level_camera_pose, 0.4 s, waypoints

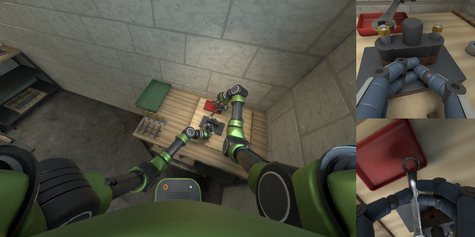R 320 747 564, 3 100 2, 74 -1 -67, 3, tips 0 -12 129, 12 9 131, -12 9 131. L 252 793 422, 60 44 66, 74 0 -67, 0, tips 0 5 144, 12 -3 146, -12 -3 144. Base. Head 0 58. Camera 849, 0 85 53, 100 0 0
R580687391503600502574499433003t500500500i500500500m500500500 L563698356560544566574500433000t500500500i500500500m500500500 B500500500 E500500

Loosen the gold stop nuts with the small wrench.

R579687389502600501574499433000t500516487i500485490m500485490 L563702355560547565574500432001t500498500m500499502
